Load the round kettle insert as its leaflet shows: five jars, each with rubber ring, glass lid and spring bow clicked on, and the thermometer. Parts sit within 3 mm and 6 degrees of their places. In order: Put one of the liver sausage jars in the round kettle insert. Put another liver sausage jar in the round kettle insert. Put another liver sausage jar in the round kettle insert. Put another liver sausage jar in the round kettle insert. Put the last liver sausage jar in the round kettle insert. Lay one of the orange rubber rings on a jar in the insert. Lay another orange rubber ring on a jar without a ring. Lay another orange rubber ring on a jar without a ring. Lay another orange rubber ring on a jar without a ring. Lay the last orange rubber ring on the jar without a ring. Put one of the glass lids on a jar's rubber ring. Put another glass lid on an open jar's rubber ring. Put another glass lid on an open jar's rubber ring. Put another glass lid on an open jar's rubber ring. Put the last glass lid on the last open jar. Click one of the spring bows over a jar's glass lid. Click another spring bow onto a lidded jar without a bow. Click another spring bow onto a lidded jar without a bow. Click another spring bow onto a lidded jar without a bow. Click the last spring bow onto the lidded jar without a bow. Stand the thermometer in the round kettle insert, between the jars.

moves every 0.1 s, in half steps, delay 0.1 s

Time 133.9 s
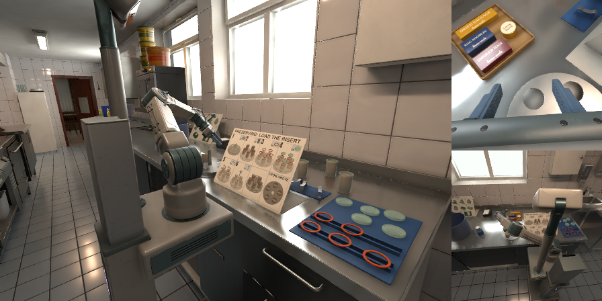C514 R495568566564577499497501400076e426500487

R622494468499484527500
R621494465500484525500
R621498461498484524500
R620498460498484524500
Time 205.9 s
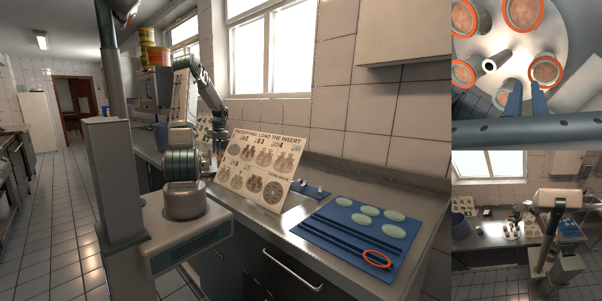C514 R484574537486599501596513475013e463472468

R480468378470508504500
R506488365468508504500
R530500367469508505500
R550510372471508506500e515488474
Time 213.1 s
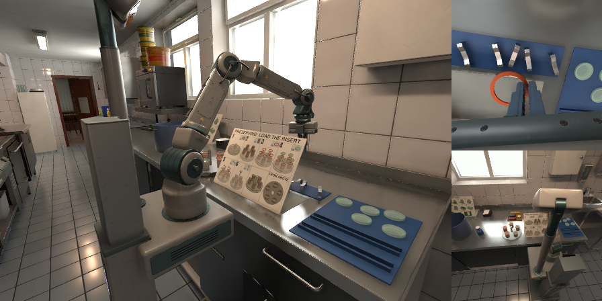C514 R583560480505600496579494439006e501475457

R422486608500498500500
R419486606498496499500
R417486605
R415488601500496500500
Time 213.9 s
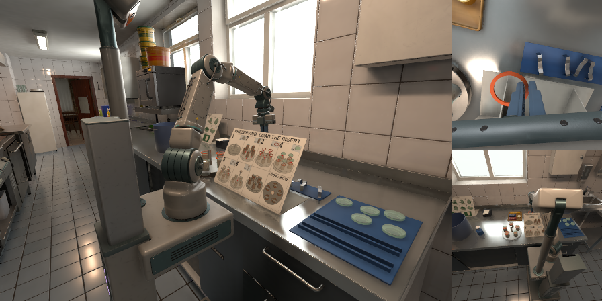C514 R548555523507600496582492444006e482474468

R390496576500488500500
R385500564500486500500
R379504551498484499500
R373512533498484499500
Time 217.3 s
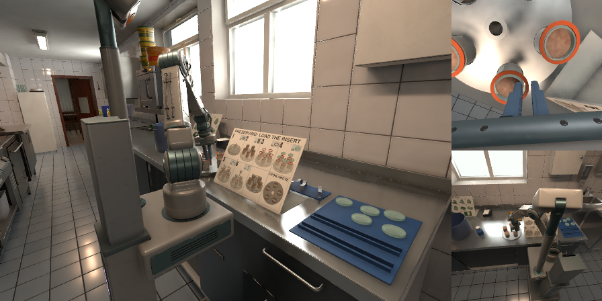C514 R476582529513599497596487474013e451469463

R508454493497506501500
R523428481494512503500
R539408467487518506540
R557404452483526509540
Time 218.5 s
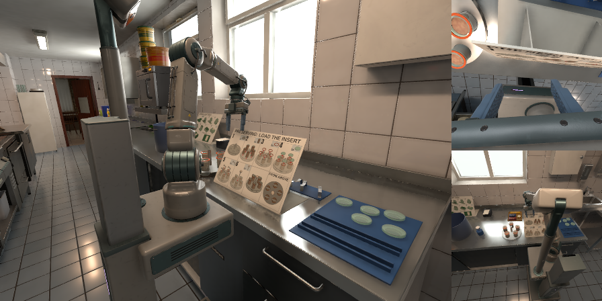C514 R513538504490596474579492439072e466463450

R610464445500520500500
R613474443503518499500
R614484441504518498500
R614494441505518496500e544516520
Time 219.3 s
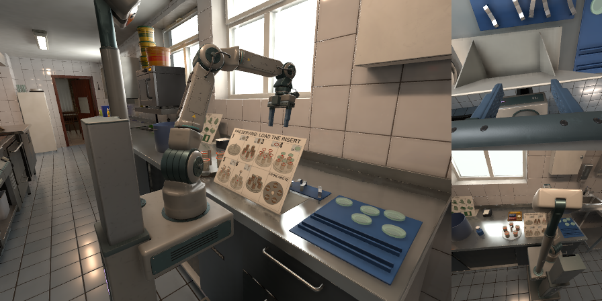C514 R559533478486597482560494420072e485468455

R599550435506514494500
R596558433506514494500
R592562431507514492500e566534505
R588566430507514492500e567536504
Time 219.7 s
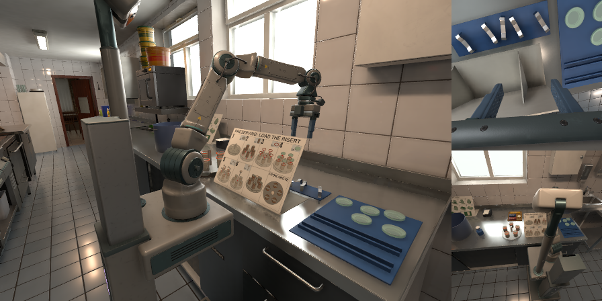C514 R580544464488599488550495414072e499473457

R585568431505514491500
R586570429505514491500
R583572428507514492500
R580574428507514492500
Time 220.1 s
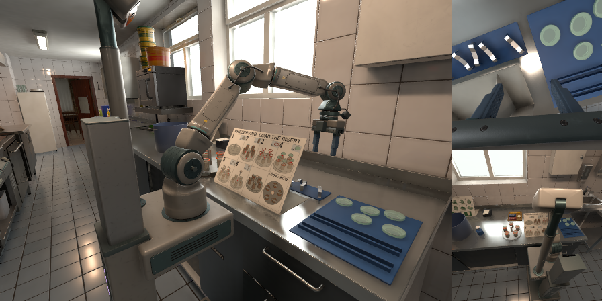C514 R598558449492599493541497409072e513482456

R579574430504514493500
R579576430504514493500
R579578430505514491500e572564467
R575582432505514491500e569570463
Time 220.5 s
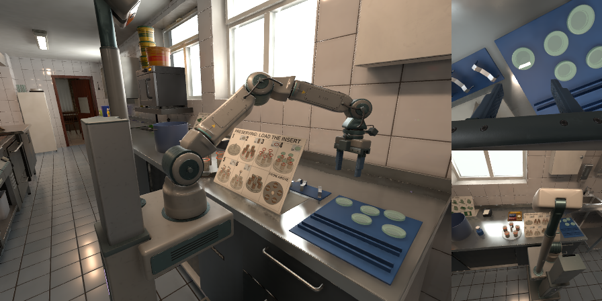C514 R614573433495600497532498405072e530493450

R565580443504512493500e562568464
R551578455503508495500e548560468
R534564473503504495500e532544479
R518546489502502497500
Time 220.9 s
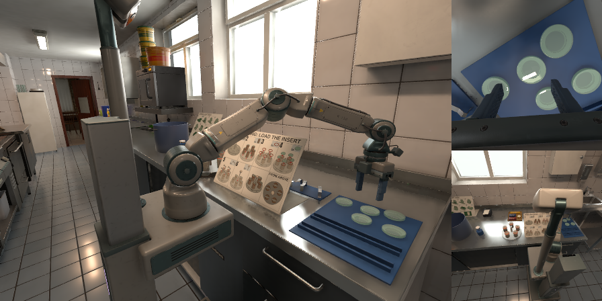C514 R626590422499600499524499403072e542507443

R505524499
R500510500
hold
hold
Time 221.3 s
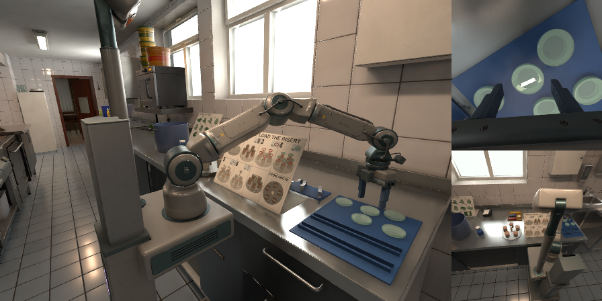C514 R627594421500600500524500403072e545511441

R500508500
R501516498
R501528498
R501534498
R498532499
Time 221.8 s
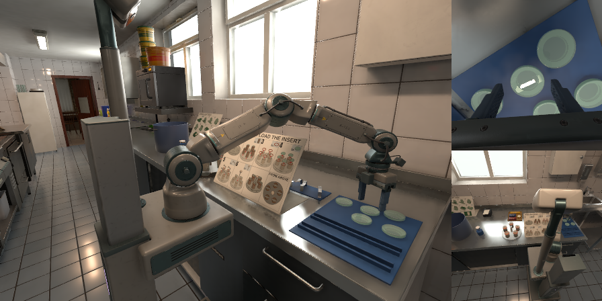C514 R628597421500600500524500403072e546512441

R500520500500502500477
R500508500
hold
R500502500
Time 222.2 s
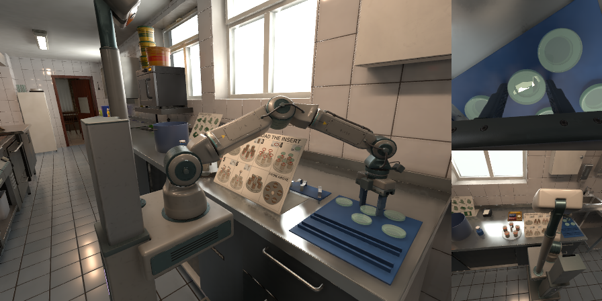C514 R628602420500600500523500403057e547514441

R500500500
R499488502
R495470504500498500500
R483442518500490500500
R467420534500482500500
R448412555500476500500
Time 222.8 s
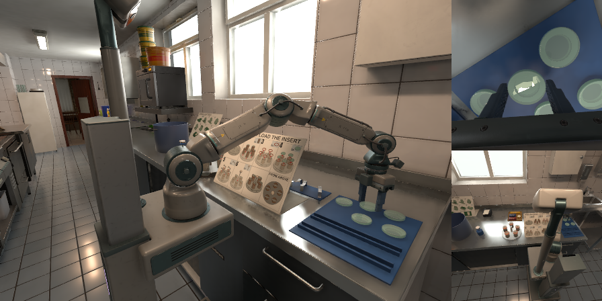C514 R626596422500600500526500403057e544510442

R435414569500470500500e431420541
R429422577500468500500
R426428582499468502500
R423436583499468502500
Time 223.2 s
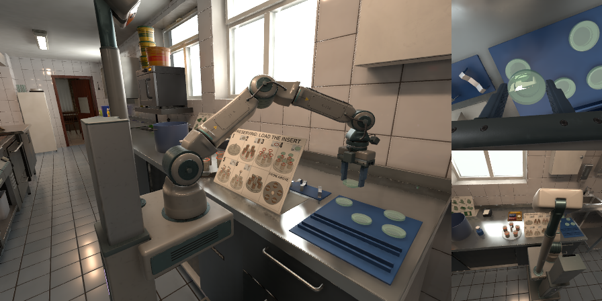C514 R614579435501600500544500410057e530493449

R419442585499470502500
R417450589499472502500
R417456593501474503500e422456520
R416464595502476501500e425462519
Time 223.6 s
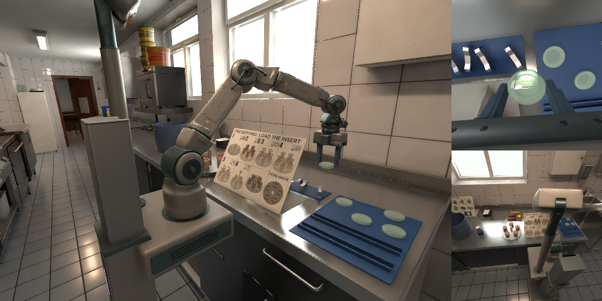C514 R598566453501600500562499422057e514480454

R415472597500478500500
R415480597500480500500
R417486598499482502500
R418490599499484502500
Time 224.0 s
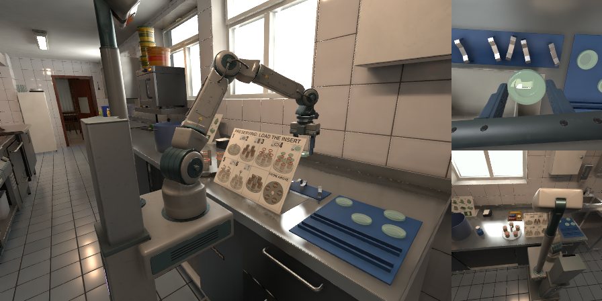C514 R581560473501600500574499433057e498473457

R417494600500484500500
R416498602500484500500
R418498603502484501500e459500523
R420498604502484501500
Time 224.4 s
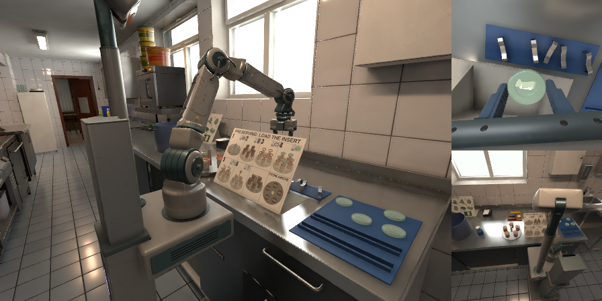C514 R564559494501600500582499442057e488470459

R421498602500484500500
R419498601500484500500
R417498600500484500500
R416500599500484500500
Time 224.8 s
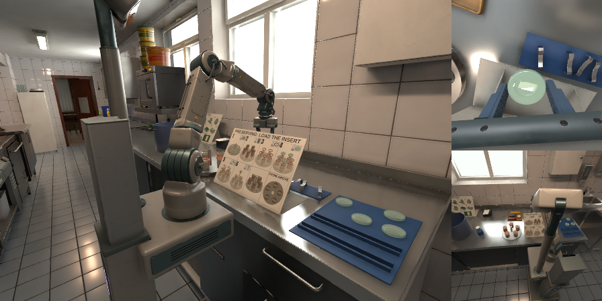C514 R547559516501600500588499452057e481472464

R413502596500484500500e468518537
R407504590502484501500e466518536
R403506585502482501500
R397510579500482500500
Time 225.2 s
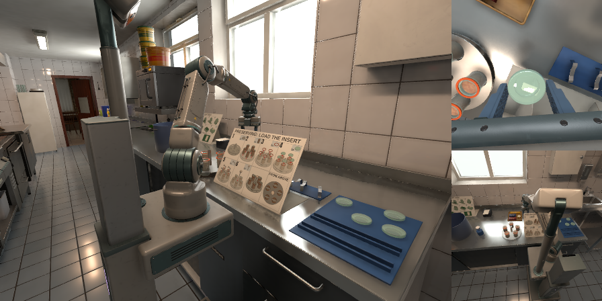C514 R529559536501600500593499462057e474475471

R394512573500482500500
R390514568500482500500
R387516560502482501500
R387518557502482501500e456522525
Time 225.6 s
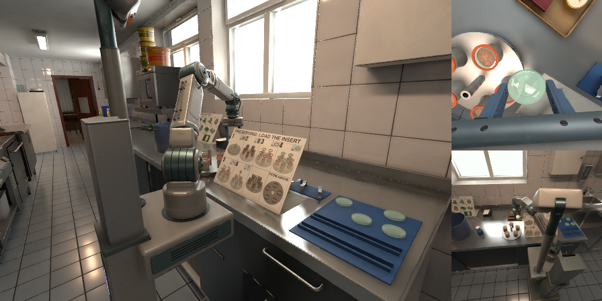C514 R507562552501600500597499475057e467479477

R384520554500480500500
R383522551500482500500
R389528549500482500500
R406536541501484503500
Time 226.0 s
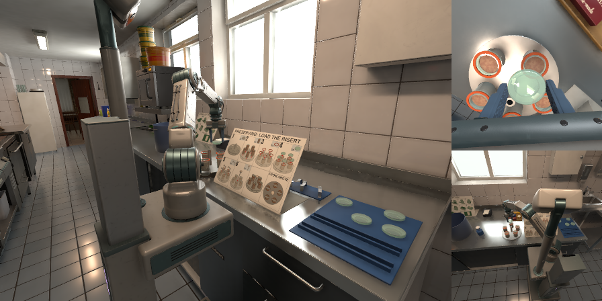C514 R483566564501600500599499488057e458484482

R428542530499488502500
R459538516500494500500
R483530506
R495516501502500501500
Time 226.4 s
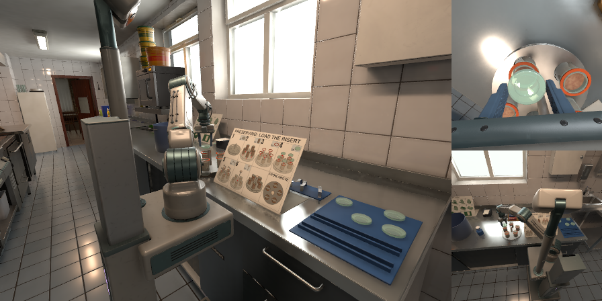C514 R468574571501600499600499497057e452490488

hold
hold
hold
R502508501
R502516501
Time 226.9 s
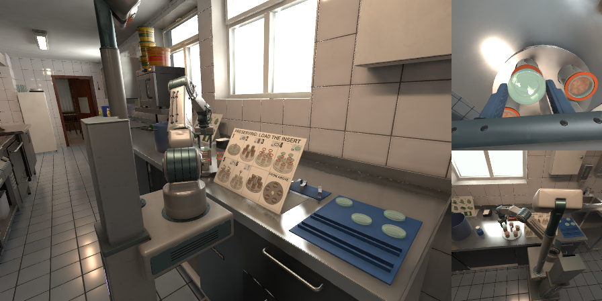C514 R467576571500600500600500497057e452490488

R500522500
R500522500
R500518500
R500514500
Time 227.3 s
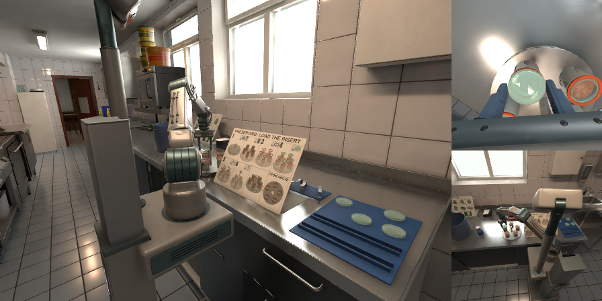C514 R467580571500600500600500497057e452492489

hold
hold
hold
R500504500500500500514
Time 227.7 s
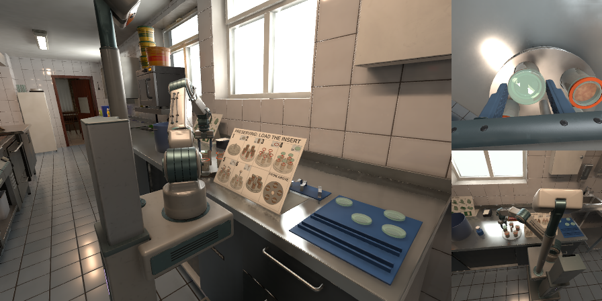C514 R467582571500600500600500497057e452492490

hold
hold
hold
R501490498
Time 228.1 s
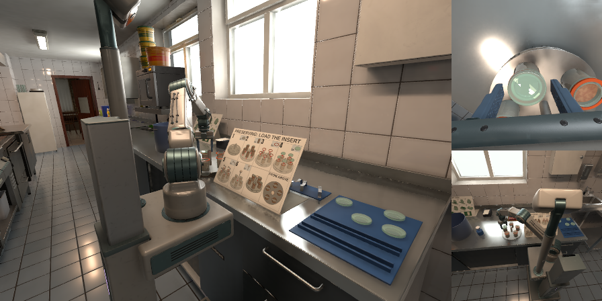C514 R467582571501600500600499497071e452492490

R501476498
R516460493
R540444482497502501500e512478484
R571444469496506500500
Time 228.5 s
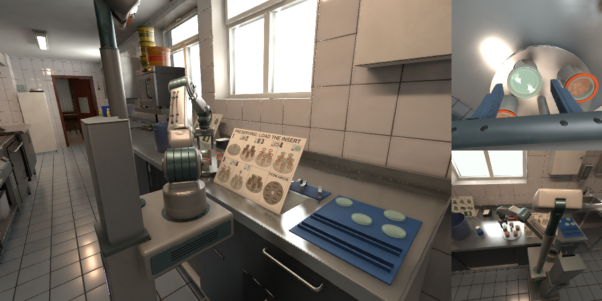C514 R469577570500600500600500497071e453490488

R595456455493508500500
R611470446493510501500
R620478444493510500500
R620484444493510501500
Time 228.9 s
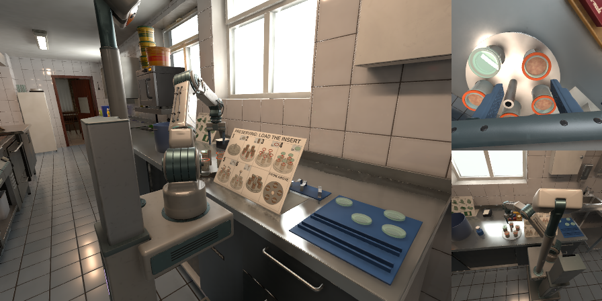C514 R489568561500600496600500491071e459485484

R618488443493510501500
R617490440495510501500
R615494436495508501500e544492488
R612498433496506500500e539494488
